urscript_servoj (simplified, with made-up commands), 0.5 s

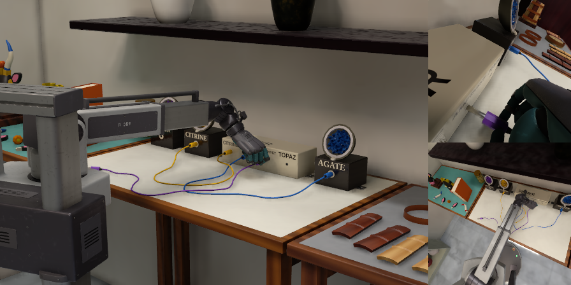R joints 21 86 183 -38 -75 101, 689 -358 34, 22 -8 -97, -34 -94 0, 0, tips 18 34 104, 19 60 104, 7 33 71, -8 29 65, -17 31 57. Torso joints 695. Base. Camera -1407 -1095 674, 89 38 -24, 39 -92 -1
servoj([0.3586, 1.4950, 0.183, -0.6705, -1.3137, 1.7548])
rq_move(255)
set_thumb([0.018, 0.034, 0.104])
set_index([0.019, 0.060, 0.104])
set_middle([0.007, 0.033, 0.071])
set_ring([-0.008, 0.029, 0.065])
set_little([-0.017, 0.031, 0.057])
set_torso([0.695])
set_base([0.000, 0.000, 0.0000])

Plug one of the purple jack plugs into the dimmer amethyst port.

servoj([0.3588, 1.4954, 0.193, -0.6705, -1.3142, 1.7543])
set_thumb([0.020, 0.057, 0.088])
set_index([0.025, 0.036, 0.084])
set_ring([-0.008, 0.029, 0.064])
set_little([-0.016, 0.031, 0.058])
set_base([0.000, 0.000, 0.0005])
